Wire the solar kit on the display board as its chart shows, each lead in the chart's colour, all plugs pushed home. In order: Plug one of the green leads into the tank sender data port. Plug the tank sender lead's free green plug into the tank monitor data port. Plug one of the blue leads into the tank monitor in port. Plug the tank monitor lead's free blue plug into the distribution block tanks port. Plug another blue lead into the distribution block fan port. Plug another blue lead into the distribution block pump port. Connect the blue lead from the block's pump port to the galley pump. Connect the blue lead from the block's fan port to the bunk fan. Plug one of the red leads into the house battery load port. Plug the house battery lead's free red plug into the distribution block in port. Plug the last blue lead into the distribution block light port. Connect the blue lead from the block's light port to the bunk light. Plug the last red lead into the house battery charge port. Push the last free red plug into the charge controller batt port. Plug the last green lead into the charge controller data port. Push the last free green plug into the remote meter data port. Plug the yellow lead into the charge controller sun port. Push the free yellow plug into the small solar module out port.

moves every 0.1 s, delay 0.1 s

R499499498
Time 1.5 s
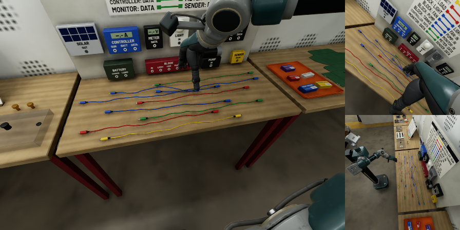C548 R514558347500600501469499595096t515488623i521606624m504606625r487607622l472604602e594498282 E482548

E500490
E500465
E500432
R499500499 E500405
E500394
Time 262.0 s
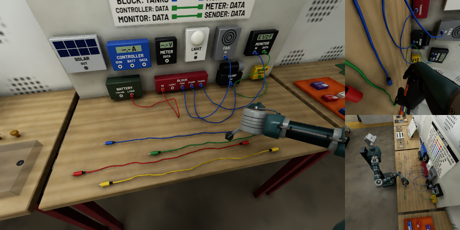C545 R597614357577563510488500599015t517526606i517568608m506544574r490540566l479539559e618556273 E488545

R503511499500501500500
R503517498
R502520498
R501519499
R500515499501501500500
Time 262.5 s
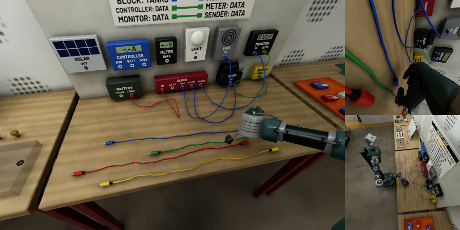C545 R598621357577563509488500599015t517526606i517568608m506544574r490540566l479539559e618558274 E488545

R499510499
R499507499500500500500
hold
Rt501500501
hold
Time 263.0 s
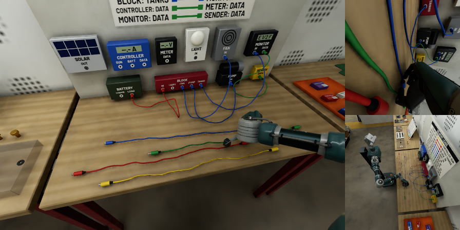C545 R598626358577563509489499599015t516526606i517568607m506544574r490540566l479539559e617559277 E488545

hold
R500501498t501505501i500495501
R500500498
R500500499t501504500
Ri501494499
Rt501502499i501494499
Rt501502500i501494500
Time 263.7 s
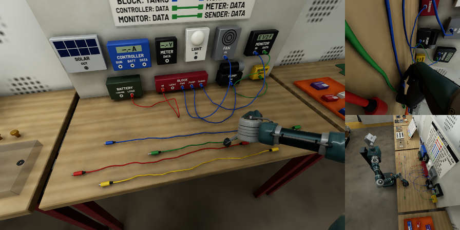C545 R598625358577563509489500599009t516530607i517564608m506544574r490540566l479539559e617559276 E488545

Rt501503500i501495500
R500499498t501503500i501495500
R500490498t501504500i501494500
R499478498t501502498i501496498
R496463498t501509495i501491494m500500497r500500497l500500498
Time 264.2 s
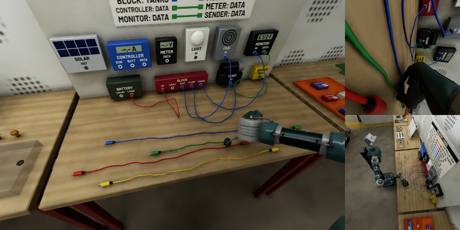C545 R598625357577563509489500599003t517533607i519558609m506544574r490540566l479539559e617558275 E488545

R494453498i501491494
R491449499m500500497r500500497l501500497
R489451499m500500497r500500497
R488459498500500499500m500500497r500500497l501501498
R489468498m500500497r500500497l500500498
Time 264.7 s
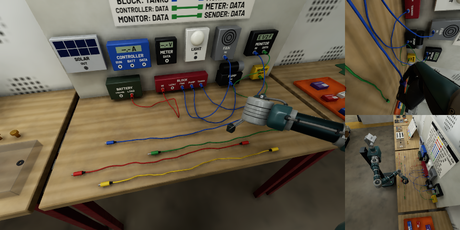C545 R595601357577563509489500599003t518533607i518557608m506544570r490540563l479539556e619555272 E488545

R493482499
R497493499m500500497r500500497l500500498e500496502
Re501497500
Rm500500497r500501498l500501498
hold
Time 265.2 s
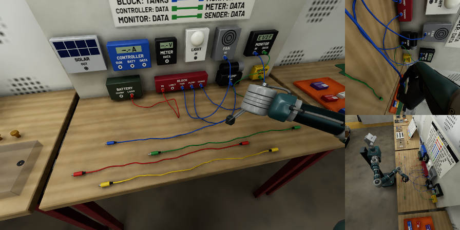C545 R592593357577563509489500599003t518533607i518557608m506544566r490540559l479540553e619553273 E488545

Rm500501498r500501499l500501499
B501501500
Rr499501499l500501499 B504507500
B510519500
B516533500
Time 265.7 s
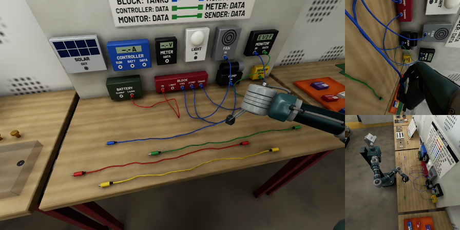C545 R592593357577563509489500599003t518533607i518557608m506545563r490541557l478541551e618553274 E488545

Rr500502499 B521545500
B525552500
B526553500
B525550500
B521544500
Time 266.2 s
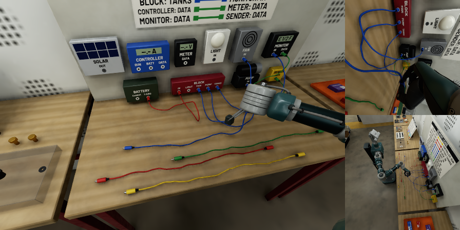C545 R592593357578563509489500599003t518533607i518557608m506545563r490543556l478542551e619553274 E488545

B516534499
B510521500
B504508500
hold
hold
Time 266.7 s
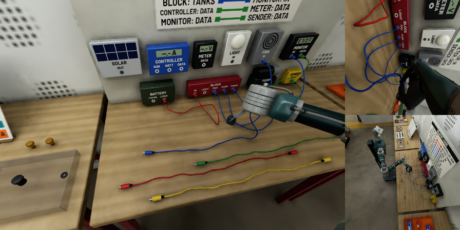C545 R593593356578563509489500599003t518533607i518557608m506545563r490543556l478542551e620553272 E488545

hold
hold
hold
hold
hold
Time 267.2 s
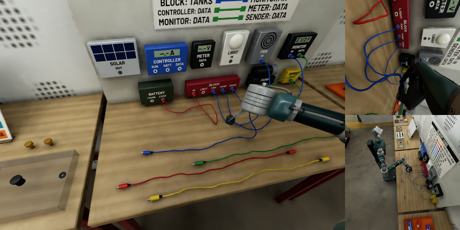C545 R592593357577563509489500599003t518533607i518557608m506545563r490543556l478542551e619553273 E488545

R499499499500499500500
R494499501500495500500
R488499504500491500500
R483500506500487500500
R479500508500483501500
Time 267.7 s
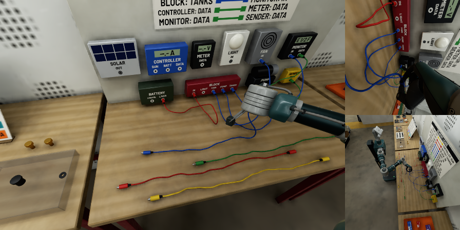C545 R590593358577563514482500598003t518533607i518557608m506545563r490543556l478542551e619553273 E488545

R479500509499482501500
R479500509499482501500t501510494i502490494
R480501510500482501500t501512493i502488493
R480501510500481501500t501514492i503486491
R480501510500481501500t501516491i503485490
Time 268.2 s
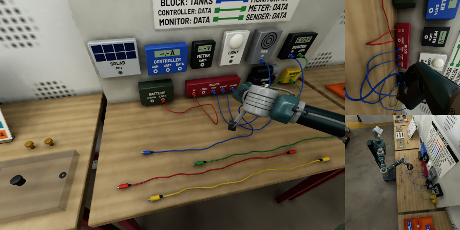C545 R580593363569564534455501589003t518533607i518557608m506545563r490543556l478542551e619553272 E488545

R481502511500482501500t502518489i504483488
R481503512500482501500t503519488i504482487
R481503512499482501500
R482503512499482501500t502519488
R483504513500481501500
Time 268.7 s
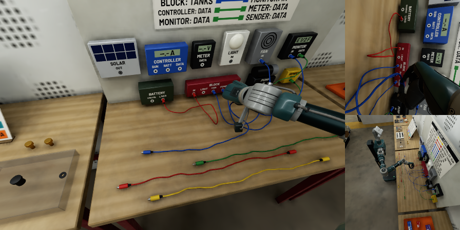C545 R568595372552565556426501567003t518533607i518557608m506545563r490543556l478542551e619554272 E488545

R484505514500481501500
R484505514499482501500
R484504515499482501500
R485505515500482501500
R487506516500482500500e493497515
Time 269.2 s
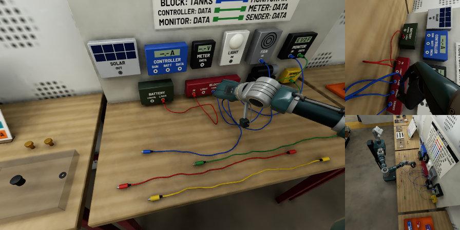C545 R559598380529567569408501538003t518533607i518558608m506545563r490543556l478542551e617554276 E488545

R488507516500481500500e491497518
R488507517500481501500
R489508518500482501500
R489508518499482500500
R489509518500482500500t501518489i504483488
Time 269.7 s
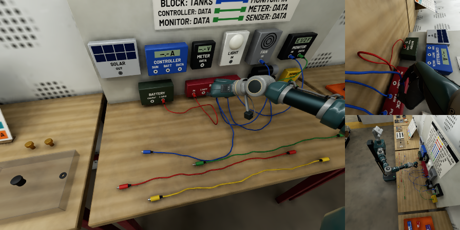C545 R553602389507567574400501509003t518533607i518558608m506545563r490543556l478542551e612555285 E488545

R490510520500482501500t501513492i503487491m500501499r500501499
R492511521500484501500i503487492
R493510517500491501500t500508495i502491495e479510522
R494508512
R497503507
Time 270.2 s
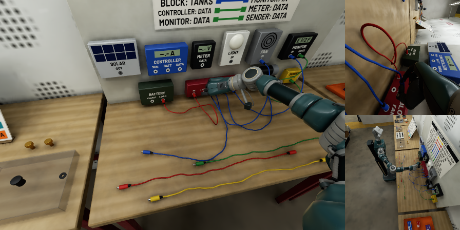C545 R547608401483568571402499478003t518533607i518558608m506546562r490544555l478542551e601562297 E488545

R498502503m500499500
hold
hold
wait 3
R500498498
hold
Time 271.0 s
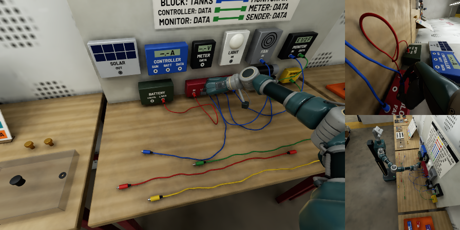C545 R546610404484568572402499478003t518533607i519558609m506545562r490544555l478542551e599563299 E488545

hold
R499499498500499500500
hold
hold
R500511502502500500500
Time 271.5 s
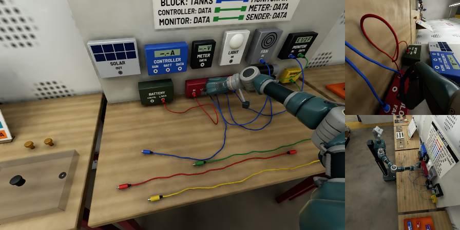C545 R546609403483568572403499478003t518533607i519558609m506545562r490544555l478542551e599563299 E488545

R501521505503500500500
R499520508t501509495i502490494r500499500
R496511509t501508495
R495504505i501491494
R497502501501501499500
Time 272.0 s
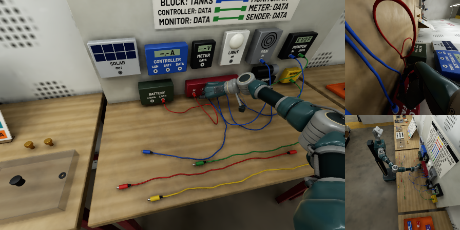C545 R546617407483566573403500477003t518534606i521557608m506545562r490543555l478542551e595567302 E488545

hold
R500499499500500500500
hold
hold
hold
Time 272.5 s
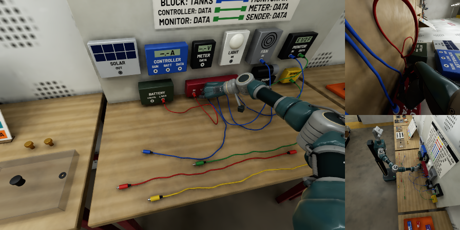C545 R546617408483566574402500478003t518534606i519558608m506545562r490543555l478542551e594568302 E488545

R498499499
R497499501
R496499503
R496499503
R498499503
R499499503
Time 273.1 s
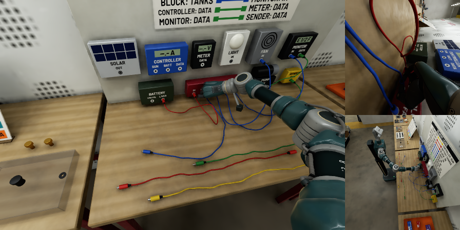C545 R545618409483566573402500478003t518534606i519558608m506545562r490543555l478542551e593568303 E488545

R499499503
R499499503t501510495i501489494
R498499504t501512494i502487493
R498499505t501514492i502485491
R498499506t501516491i504484490
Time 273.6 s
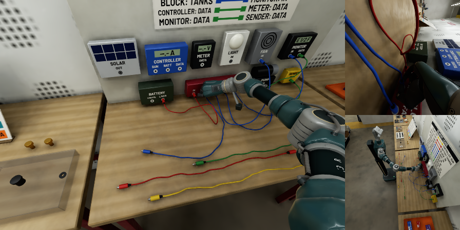C545 R545618412483566573403500478003t519533606i518558608m506545562r490543555l478542551e591569306 E488545

R498499506t501518489i504482488
R498499506t501519489
R498498505
R498499505
hold
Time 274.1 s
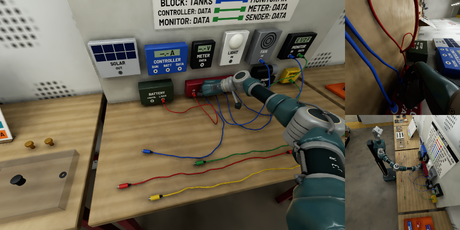C545 R544618413483566573403500478003t520534606i518557608m506545562r490543555l478542551e588569307 E488545

R498500504
R498500505
R498499505
hold
hold
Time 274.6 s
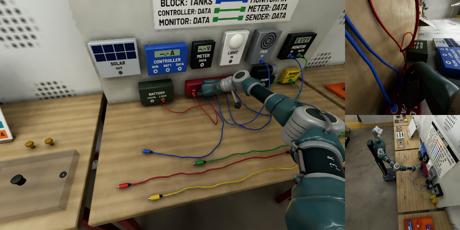C545 R544617414483566574403500477003t520534606i518557607m506545562r490543555l478542551e587569308 E488545

R499500502t500513493i503487492
R499500500t500504498i501496498
R499500498t500499500i500501500e502495499
R499499497t500498500e502496499
R499499496t500497500i499502500
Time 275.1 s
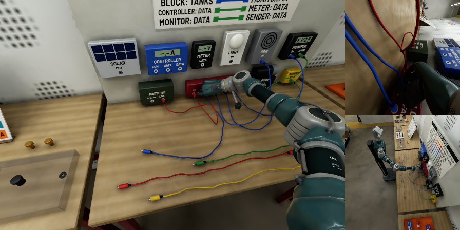C545 R544617413483565574402500478003t520533606i518558607m506545562r490543555l478542551e589569307 E488545

R500498495t500497500i499503500
R502491488t500494501i499508500m500499502r500499502l500499501
R504483479t499494501i499508500m500499507r500499504l500498504
R506476470t498497500m500499509r500498507l501497504
R506473465m500499507l501499505
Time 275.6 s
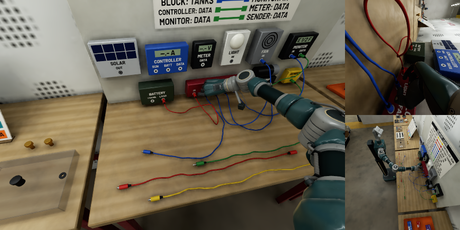C545 R546613407484566574402500478015t519526607i517567608m506544567r490542559l478540553e595566302 E488545

R506472463m500500505r500500502
R506473462r500500502l500500503e527482471
R507473462r500500502
R507474461l500500502
R507475460r500500502
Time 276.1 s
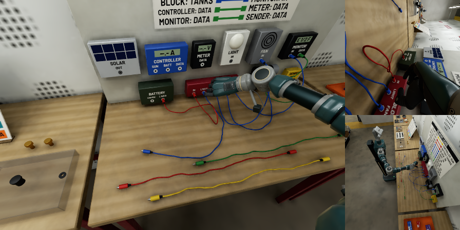C545 R550599387484565574402500478015t518526606i517568608m506543574r490541564l478539558e611557287 E488545

R507475460m500500501
R506478464
R504483472
R501491485
hold
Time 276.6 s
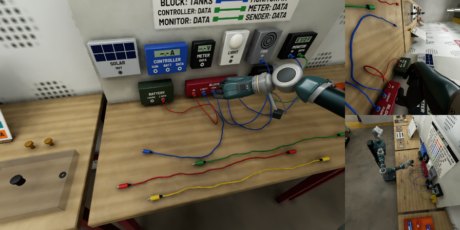C545 R553588370484565574402500478015t518526606i517568608m506543574r490540566l478539559e620553271 E488545

R499500499
hold
B499499500
B491495500
B478488500
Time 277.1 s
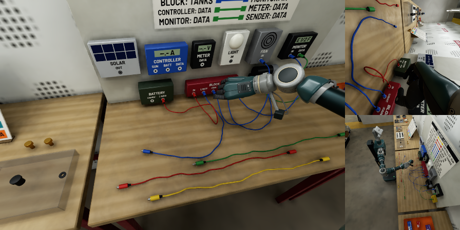C545 R553588370483566573402500478015t518526606i517568608m506543574r490540566l478539559e620553269 E488545

R501498497 B465481500
B460479499
B464482499
B478488500
hold
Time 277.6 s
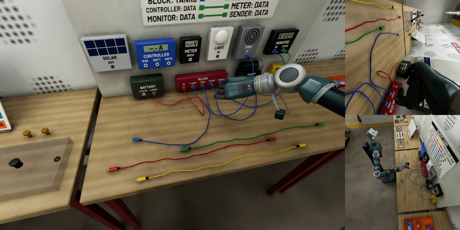C545 R553588370483565574402500478015t518526606i517568608m506543574r490540566l478539559e618553272 E488545

hold
hold
hold
hold
hold
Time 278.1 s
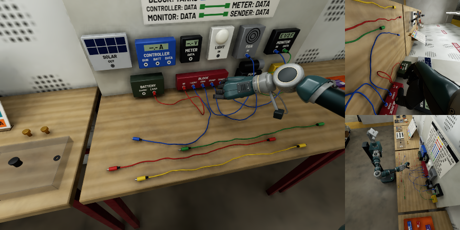C545 R553588370483566573402500478015t518526606i517568608m506543574r490540566l478539559e620553269 E488545

hold
hold
R493498497498503502500
R486497494495507505500
R480497492493510507500
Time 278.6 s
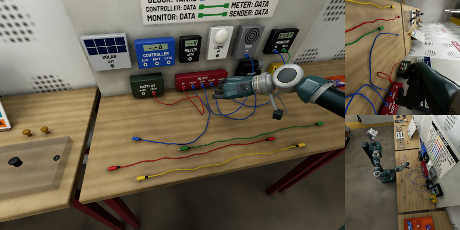C545 R552588370484566573402499479015t518526606i517568608m506543574r490540566l478539559e620553269 E488545

R476497491491512508500
R474497491491513509500
R474497491491513509500
R474498490491513509500
R474498490491513510500
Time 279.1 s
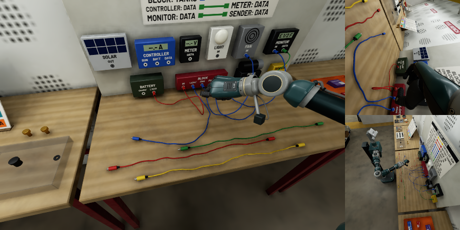C545 R540587365489576564402481505015t518526606i517568608m506543574r490540566l478539559e619553271 E488545

R474499490490513510500
R474500491490513509500
R474501491491513509500
R474501491491513510500
R475501490490513510500
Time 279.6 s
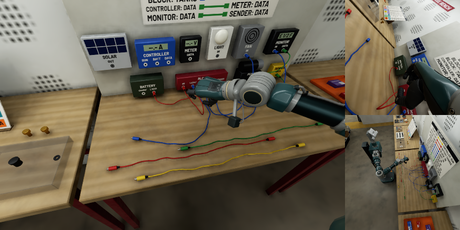C545 R526588360489584553411468532015t518526606i517568608m506543574r490540566l478539559e617553276 E488545

R475502491490513509500
R475503491491513509500e492500515
R475503491491513510500e490501515
R475503491491513510500
R475505491490513509500
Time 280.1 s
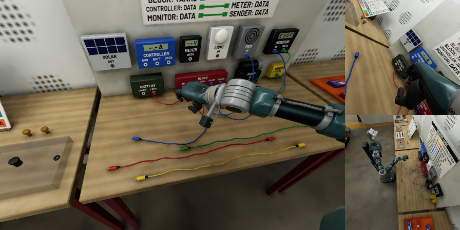C545 R513590356484590541428461557015t518526606i517568608m506543574r490540566l478539559e613554284 E488545

R476505491490513509500
R476505491491513509500
R477506491491514509500
R477507491491513509500
R477507491491513509500
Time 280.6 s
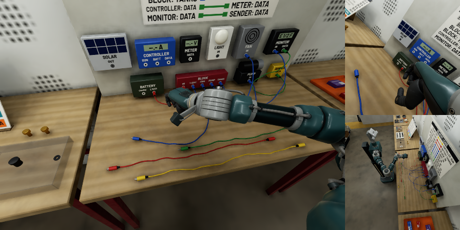C545 R501593351477593529452463579015t518526606i517568608m506543574r490540566l478539559e605559294 E488545

R477508491491513509500
R477510491490513509500
R477510492490513509500e480511516
R478511492491513509500e480513514
R479512492491513509500e478513513
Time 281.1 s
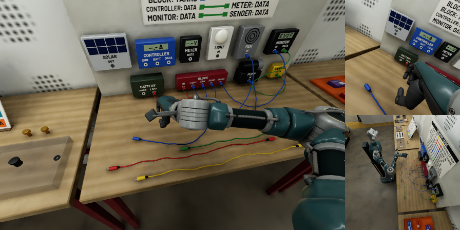C545 R488598347466592520478472593015t518526606i517568608m506543574r490540566l478539559e594566304 E488545

R479513492491513509500
R480514492491513509500
R481515492491513509500
R482517492491513509500
R483519493491512509500
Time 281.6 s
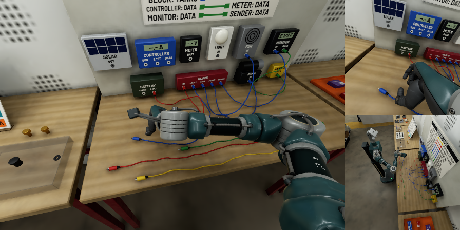C545 R478606343455588514505487599015t518526606i517568608m506543574r490540566l478539559e582575309 E488545

R485521494491512509500
R489523495494509506500
R492523496497504503500e493514497
R496515497499501501500e498504499
Re500501499
